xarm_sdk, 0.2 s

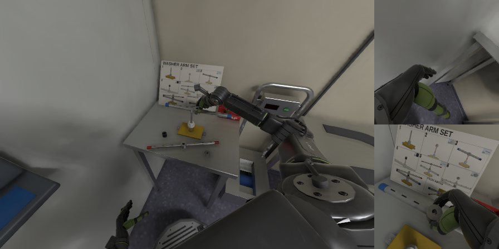R 606 -337 944, 24 36 -90, 82 -57 -1, 35, tips 14 21 124, 24 72 125, 6 71 125, -10 40 61, -21 39 54. L 321 131 685, 51 -76 -41, -75 -62 23, 96, tips 15 12 123, 21 -106 124, 4 -106 125, -13 -107 122, -28 -104 102. Base. Head -24 45. Camera 96 -35 1415, 64 -29 -71, -41 -91 0
right.set_servo_cartesian([606.4, -337.3, 943.8, -179.5, -25.6, 55.3])
right.set_gripper_position(312)
right.move_thumb(14.0, 21.0, 124.2)
right.move_index(23.9, 71.5, 125.4)
right.move_middle(5.6, 71.1, 124.8)
right.move_ring(-9.9, 39.8, 60.6)
right.move_little(-20.7, 39.2, 54.5)
left.set_servo_cartesian([321.3, 130.5, 685.3, 150.9, -62.0, -23.9])
left.set_gripper_position(850)
left.move_thumb(15.1, 12.0, 123.1)
left.move_index(21.1, -105.7, 124.2)
left.move_middle(4.0, -106.2, 125.3)
left.move_ring(-12.5, -106.9, 121.5)
left.move_little(-28.1, -104.4, 102.2)
base.move(0.0, 0.0, 0.0)
head.move(-24.4, 45.4)

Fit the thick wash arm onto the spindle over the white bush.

right.set_servo_cartesian([591.9, -321.3, 989.4, -179.3, -25.6, 55.4])
right.set_gripper_position(177)
right.move_thumb(18.7, 55.9, 112.2)
right.move_index(21.9, 52.7, 120.5)
right.move_middle(5.2, 55.4, 118.9)
right.move_ring(-9.9, 40.9, 58.2)
right.move_little(-20.7, 39.2, 52.9)
left.set_servo_cartesian([321.2, 130.4, 685.3, 150.8, -62.0, -23.8])
base.move(0.2, 0.0, 0.0)
head.move(-24.4, 45.3)
